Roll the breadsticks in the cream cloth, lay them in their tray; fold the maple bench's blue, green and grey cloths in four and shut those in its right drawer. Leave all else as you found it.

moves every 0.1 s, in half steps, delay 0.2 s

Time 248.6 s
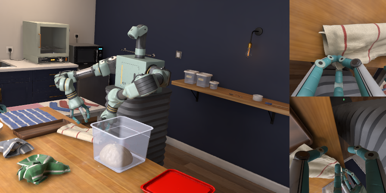C514 R421654675547588501588453500060t500462647i533519647m467519647e371609741 L455661642474596508404474493000t500503646i504494648m489499649e508572588

hold
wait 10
R499494502499498502500t500497500i502501500m498501500 L503498503498500499500t500489494e490492504
R497490501499496504500t500496500i504502500m497502500 L503498503497500497500t500492496i488511491m519506490
R497486501496494505500t500496500m496502500 L504500506t500502499i499504496m508500495
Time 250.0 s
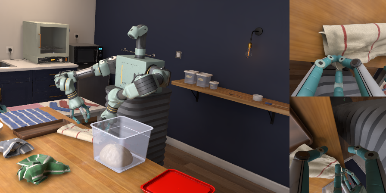C514 R421654675547588500588453500060t500462647i533519647m467519647e371609741 L455661642474596508404474493000t500503646i504494648m489498649e508572588

R496482500495492507500t500497500i503502500m497502500 L504502506495500496500t500504500i502503498m505498497
R496480500494490510500t500496500i504502500m496502500 L505502509495500496500t500513501i510498499m496493497
R494478500493490512500t500496500m497502500 L507502509493500495500t500507501i505501499m502496497
R494478500493488512500t500495500i504502500m496503500 L506500511t500512500i510496499m493493498
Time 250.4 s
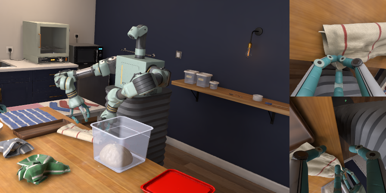C514 R420652675544590500590456504069t500457647i537521647m463521647e371607741 L455661643475597506403476494002t500507646i506494647m489497648e505571589

R492480499494488510500i503502500 L506500511495500496500t500503500i504498500m497498500
R490480498493486512500t500496500i504502500m496502500 L509498514496498494500t500506500i507496501m493497501
R490480498491484512500t500497500i504502500m496502500 L512496520m495498501
R489480496490480513500t500496500i504502500m496502500 L514494525498500495500t500504500i504497500
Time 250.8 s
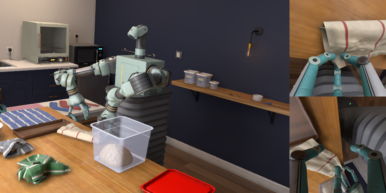C514 R418649675538592499592462511078t500452647i541524647m459524647e370603740 L456662644478597503403478494018t500518647i514492646m486491646e502571590

R489480496489476513500t500496500i503502500m497502500 L516492526500500496500t500503500i503498500m497498500
R490480494489474513500t500495500i504502500m496502500 L514492525500500494500
R488482493489472513500i503502500 L513488520501500492500
R489486489489468513500t500496500i504503500m496503500 L508474512502500490500
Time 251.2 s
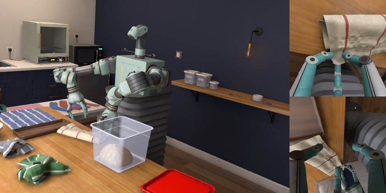C514 R416646674532595498592469524088t500448647i545526647m455526647e369599739 L458661647481598502402481494028t500522647i519489647m481489647e498570592

R490488487488464515500t500497500i504502500m496502500 L503456503503502488500
R491490486488462515500t500495500i505503500m495503500 L499432497503500486500e508430507
R491490484487460516500i503502500m497502500 L498412493504500484500
R492492482490460515500t500495500i504503500m496502500 L497396490504500484500
